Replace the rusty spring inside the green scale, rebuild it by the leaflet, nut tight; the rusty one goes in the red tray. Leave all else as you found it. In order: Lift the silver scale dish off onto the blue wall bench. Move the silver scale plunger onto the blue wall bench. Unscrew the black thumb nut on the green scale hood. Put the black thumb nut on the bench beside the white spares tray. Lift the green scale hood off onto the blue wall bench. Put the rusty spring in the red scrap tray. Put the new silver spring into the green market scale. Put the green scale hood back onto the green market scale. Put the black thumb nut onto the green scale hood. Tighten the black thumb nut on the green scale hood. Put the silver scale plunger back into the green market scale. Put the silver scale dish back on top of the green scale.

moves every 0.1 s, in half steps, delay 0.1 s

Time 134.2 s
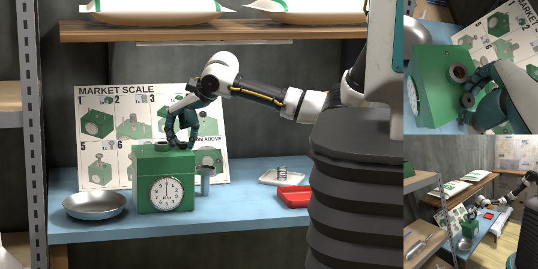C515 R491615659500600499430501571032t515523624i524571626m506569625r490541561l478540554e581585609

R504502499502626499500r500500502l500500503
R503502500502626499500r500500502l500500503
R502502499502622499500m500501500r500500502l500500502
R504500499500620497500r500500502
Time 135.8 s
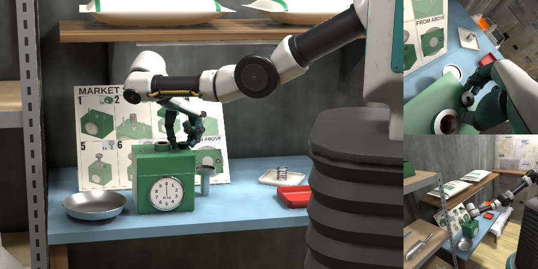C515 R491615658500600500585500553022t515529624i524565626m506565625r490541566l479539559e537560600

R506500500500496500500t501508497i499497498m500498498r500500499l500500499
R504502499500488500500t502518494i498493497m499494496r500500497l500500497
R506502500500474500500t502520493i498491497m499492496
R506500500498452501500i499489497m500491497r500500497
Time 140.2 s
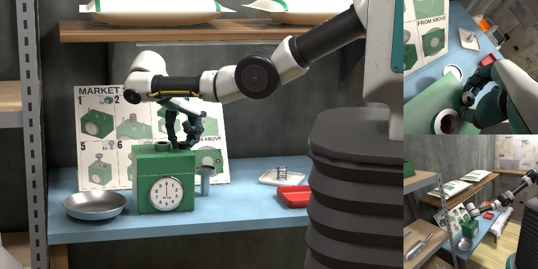C515 R491615658500600500585500553024t515529624i524567625m506567625r490540565l479539559e538560600

R506502500500488500500t500500501i500501500m500496500r500500501
R506502500500474500500t500501500i500499500m499500500r500500501l500500501
R506502500500452500500t501512496i499494498m500496497r500501498l500500499
R506502500498432501500t502522492i499490497m500493496r500500497l500500497
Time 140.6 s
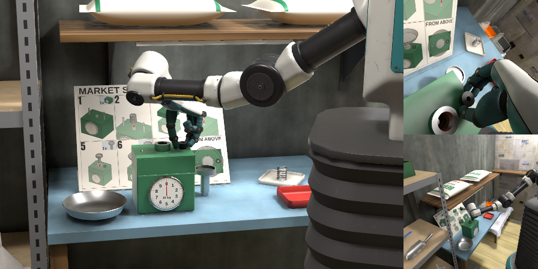C515 R491615658500600500573500569021t516530624i524566625m506565625r490540566l479539559e543568598

R507502502498422501500t501516495i499493498m500494498r500500497
R507502505500406500500t501516495i499491498m500493498r500500497l501500497
R507502505500390500500t501518494i498490498m500492498r500500497
R505502506500382500500t501521492i498489497m500491496r500500497l501501498
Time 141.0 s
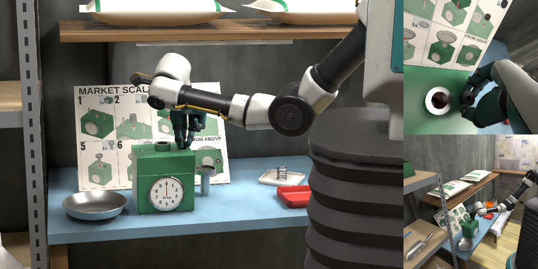C515 R492615658500600499514501599019t516531624i524566625m506564625r490540562l479539556e560582597

R505502506498378501500t501523491i498489497m499490496r500500497l500500498
R505502506498380501500l500500498
R502502506498380501500r500501497l500500498
R502502506498386501500
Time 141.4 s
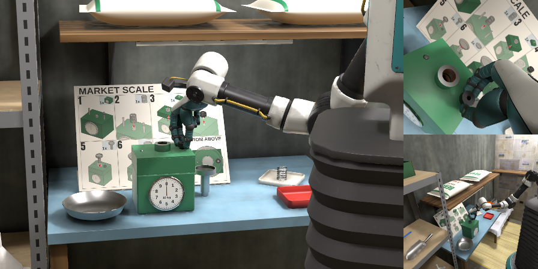C515 R492615658501600500433501574018t516531624i523565625m505564624r490540559l479540553e580585608

R501502507498390501500
R501502507500416503500r499501499l500501499
R501502504498458504500
hold
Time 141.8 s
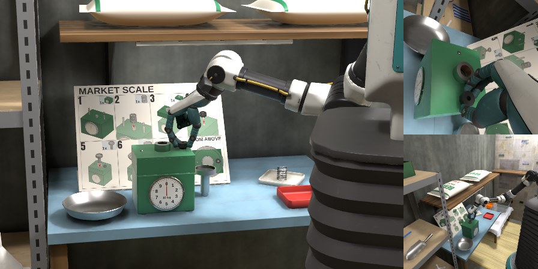C515 R492615659500600501403500525018t516531624i523565625m505563624r490541557l479541552e588579619

R501502504t500523491m501492497r500501499l500501499
hold
Rt500512496i499494498m500496498
R501502504499504498500t501500500i500501500m499500500r500499501l500499501
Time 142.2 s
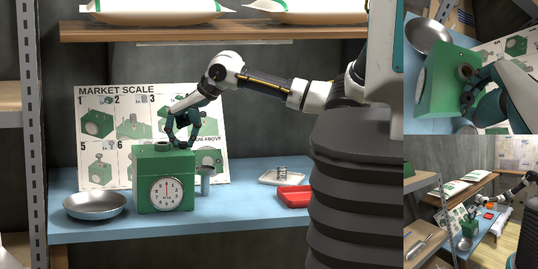C515 R492614659500600500403500524019t515531624i523565625m506564624r490542556l478542551e588579620

R501502504499510498500t501498500i500502500m499502500
R503502503498520501500t501497500i500505500m500504500
R504502502498546501500t500497500i500505500m500505500
R506504500500580500500i500502500m500502500
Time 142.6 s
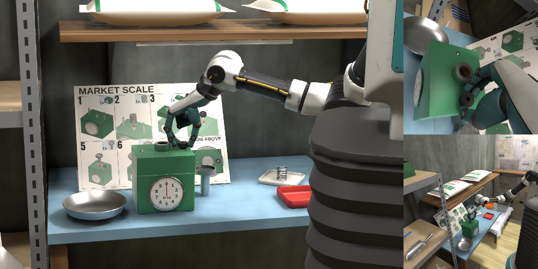C515 R492614659500600499408500540027t516527624i523569625m505567624r490541557l478540552e587581617

R506502500500604500500t500497500m500501500
R503502500500616500500m500501500r500499503l500500503
R503502500502622499500t500498500i500501500r500499506l501499503
R502502499500624497500m501502500
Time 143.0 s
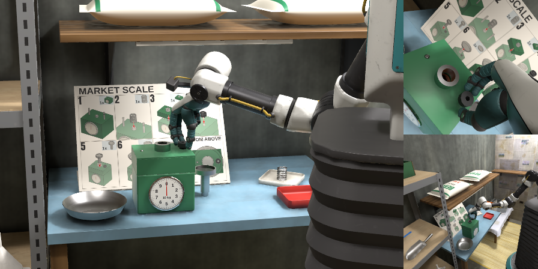C515 R492615659499600499465501594030t516524624i523570625m505569624r490540560l478540554e573586602

R502502499502622499500t499499500m501501500r500499503l501498503
R502500499502620499500m501501501r500500502
R502500499502610499500r500500502l500499502
R503498500502592499500l500500502
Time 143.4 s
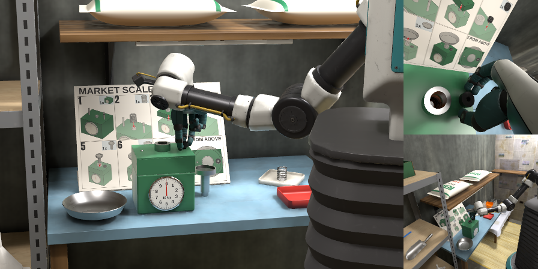C515 R491615658499600500547501588032t515523624i523571625m506571625r490540564l479538557e552576597

R503500500500574497500r500500502
R503502500499566498500r500501501
R504500499500554500500l500501501
R506500500500532500500
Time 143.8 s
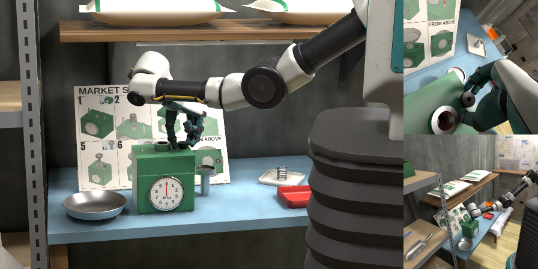C515 R491615658500600500583500556032t515523624i523571625m506571625r490540566l479538559e538562600

hold
hold
hold
R507500499500498500500t500509500i500492500m500490500
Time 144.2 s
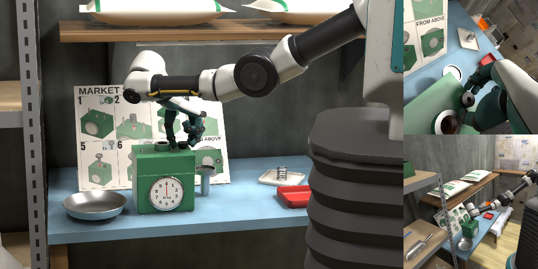C515 R491615658500600500586500552032t515523624i523571625m506571625r490541566l478539559e537559600

R504500499500496500500t500511500i500489500m500489500
R504502499t500505500i500495500m500499499
R504502499498496501500t501505498i500500499m500499498
R504502499498488501500t502515495i499496498m499494496r500500497l501500498
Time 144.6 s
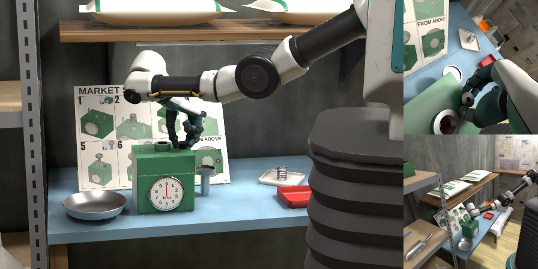C515 R491614658500600500584500554022t515529624i524566625m507566625r490541566l478539559e538561600

R506502500500474500500t502515495i499494498m499492497
R507502502500450500500i499493498r500500497l501501497
R507500502500430500500t501514496i499491498m500492498r500500497
R505500503500418500500t500514496l501500498
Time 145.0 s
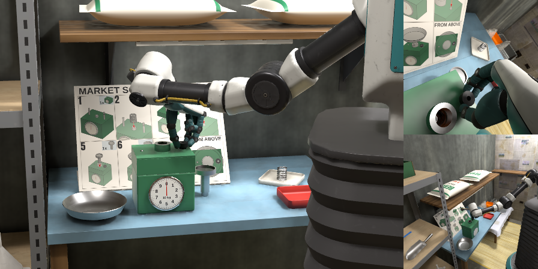C515 R491614658500600500562500579019t517530624i524565625m506564624r490541562l479540556e547572598

R505502503498404501500t499516495r500500497l500500498
R505502503498388501500t499515496r500500497l500500498
R504502505500380500500i499493498l500500498
R504502505500378500500t499518494i498491497m500492497r500501497l500501498
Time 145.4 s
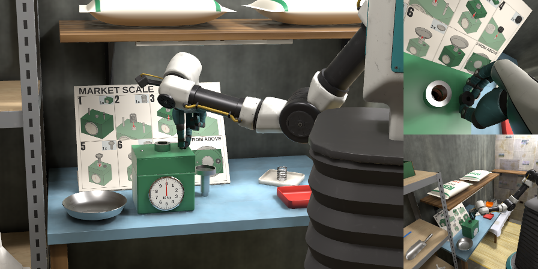C515 R492614658501600499489501599019t516530624i524565625m506563625r490540559l479540554e566585599

R504502505498382501500t499521493i498490497l500501498
R504502505498380501500t500523492i498489497m500490496
R502502506498386501500r499501499l500501499
R502502506497392503500t500522492i499489496l500501499
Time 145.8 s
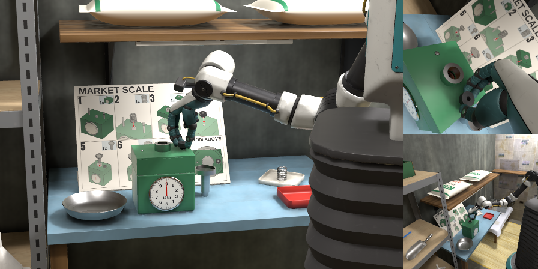C515 R492614659501600500418501557018t516530624i523565625m506563625r490541557l478541552e584583613

R501502504497422503500r499501499
R503502503497462503500
R503502503498490501500
hold
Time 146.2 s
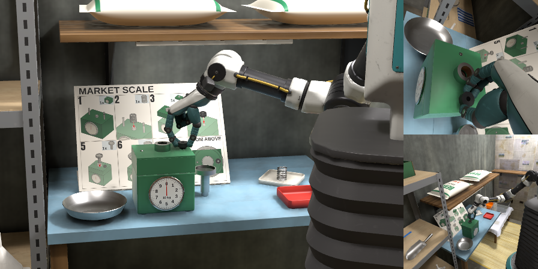C515 R492614659500600500403500524018t516530624i524564625m506563625r490542556l478542551e588579620

Rt499518494i498492498m500493497r500501500
R503502503498502501500t499509498i499496499m500496499
R503502503498504501500t500499500i500501500m500501500r500499500
R503502503500512500500t500498500i500502500m500502500r500499500
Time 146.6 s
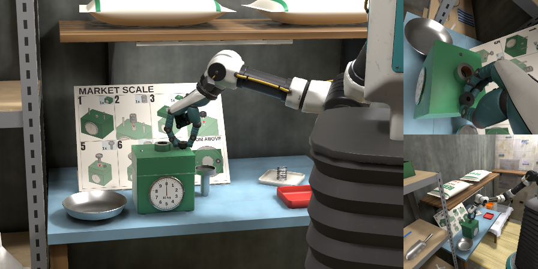C515 R492614659500600500403500525020t515529624i524565625m506563625r490543556l478542551e588579620

R504502502500520500500t500496500i500504500m500504500
R504504502500546500500t500495500i500506500m500506500r500499502l500499502
R505504503500582500500t500496500i500504500r500499503l500499503
R506502500500608500500r500499507l501498506
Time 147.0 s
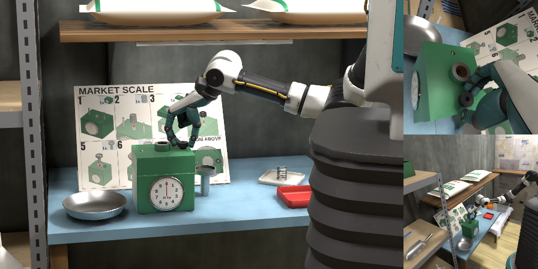C515 R492614659500600499417500556031t516524624i524570625m506569625r490541558l478541553e585583614

R504502499500618500500l500499504
R503502497502622499500r500500504l500500503
R502502499502624499500r500500502l500500502
R502500499502620499500r500500502
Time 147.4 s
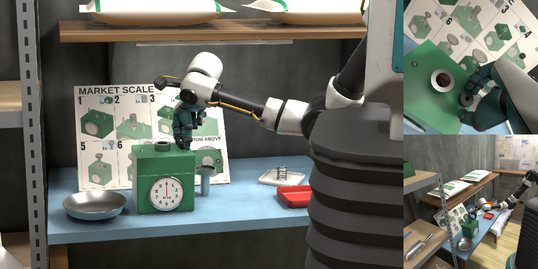C515 R492615659499600499490501599033t515523624i524571625m506570625r490540564l478540557e567585599

R502500499500616497500r500500502
R502500499500608497500r500500502l501500501
R502500499502592499500
R504500499502576499500
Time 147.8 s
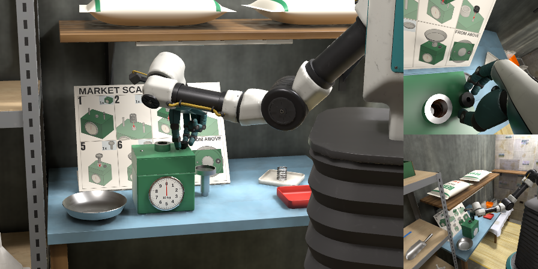C515 R491614659499600500561500579033t515523624i524571625m506570625r490540566l479540559e547572598

R504500499500568500500l500499501
R504500499499552498500
R504500499499526498500
hold
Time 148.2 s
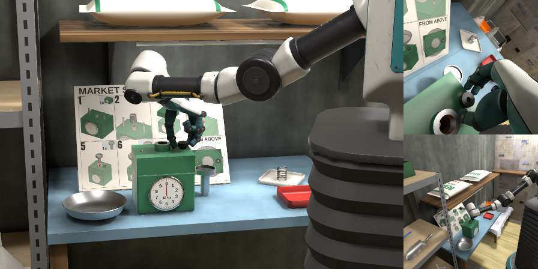C515 R491614658500600500585500552033t515523624i524571625m506570625r490540566l478539560e537559600

hold
R506500500498496501500t500506500i500496500m500494500
Rt500512500i500490500m500489500
R506502500i500490500
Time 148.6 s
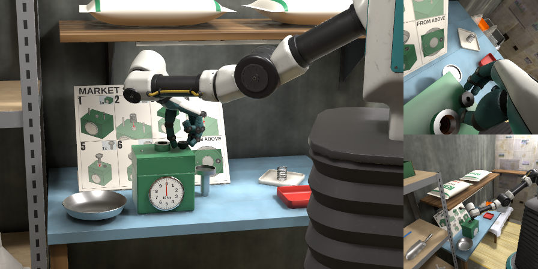C515 R491614658500600500585500553023t515527625i524567625m506565625r490540566l478539560e538560600

R506502500500496500500t500505499i499499500m500499499r500500499l501500499
R506502500500486500500t501514495i499497498m500496496r500500497l501501498
R504504499500474500500t502523491i498493497m499491495l501500497
R506502500501452502500t502523491i499490497r500500497
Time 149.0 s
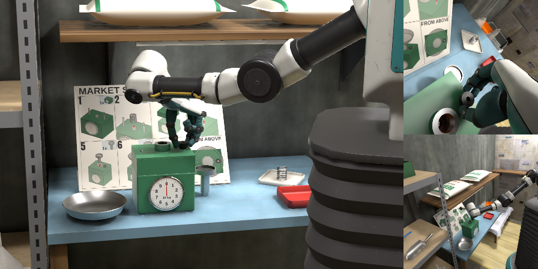C515 R491614658500600500579500561020t516530624i524566625m506564624r490540564l479539558e540564599

R505500503501432502500t502523492i498488497m500488496r500500497l500500498
R507502505500418500500t501522492i498487496r500500497l501500497
R505502506498402501500m500489496r500500497
R504502505498386501500r500500497l500501498
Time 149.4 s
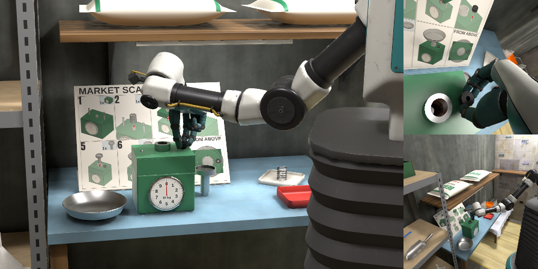C515 R492614658500600499532501595019t516530624i523565625m506563625r490540561l479539555e555579597

R504502505500380500500t501524492r500501497l500500498
R502502506501378502500
R502502506500380503500t501524491r500501498l500501498
R501502504498382501500
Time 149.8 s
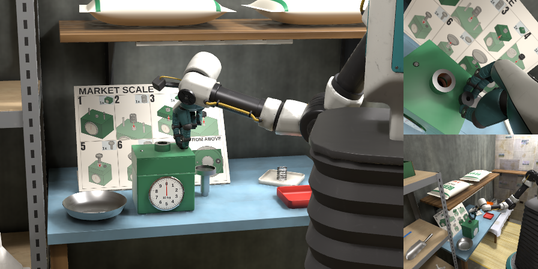C515 R492614659500600500448500586018t516530624i523565625m506562625r490541558l479540552e577586605

R501502504498386501500
R501502504498392501500m500491496r500501499l500501499
R500502503498420504500
R500500503498460504500
